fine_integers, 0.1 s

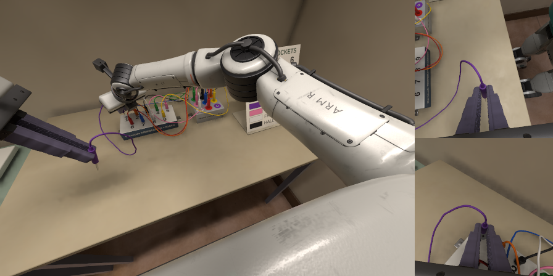R 695 144 942, 61 36 -70, 51 -86 0, 12. L 399 165 1046, 0 -43 -90, -100 1 0, 12. Base. Camera 143 -26 1303, 61 -22 -76, -34 -94 0
69511,14431,94197,-26265,-7231,-10942,1168,39861,16480,104614,19666,-19857,4399,1173,0,0,0

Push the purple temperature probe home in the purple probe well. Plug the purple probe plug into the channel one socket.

69572,14303,93797,-26264,-7232,-10944,0,39857,16482,104625,19665,-19857,4404,22,12,0,1
